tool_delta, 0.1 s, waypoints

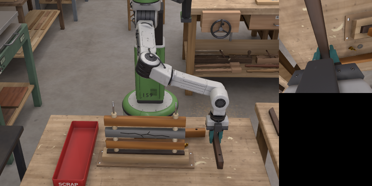R 321 1122 1389, 0 100 0, -100 0 4, 28. Base. Camera 1967, -1 53 85, 100 2 0

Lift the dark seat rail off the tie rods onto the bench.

R501501551500501493472 B500499500
